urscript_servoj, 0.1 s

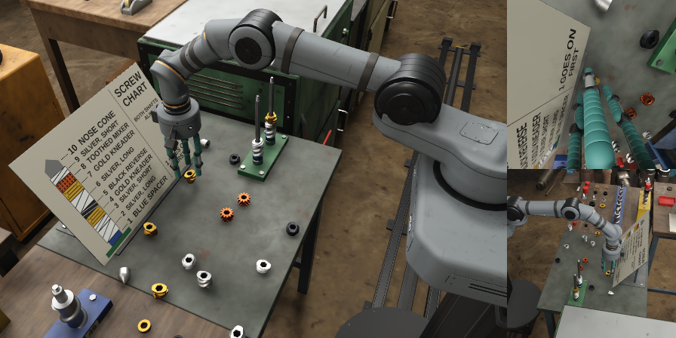R joints 22 -17 75 53 -16 61 13, 694 -104 44, -1 0 -100, -57 -82 0, 47. Torso joints 818. Base. Camera 265 612 841, 23 -67 -70, -95 -32 -1
servoj([0.3890, -0.2969, 1.3120, 0.9195, -0.2864, 1.0725, 0.2283])
rq_move(162)
set_torso([0.818])
set_base([0.000, 0.000, 0.0000])

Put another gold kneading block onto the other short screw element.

servoj([0.3878, -0.2928, 1.3357, 0.9110, -0.2799, 1.0527, 0.2317])
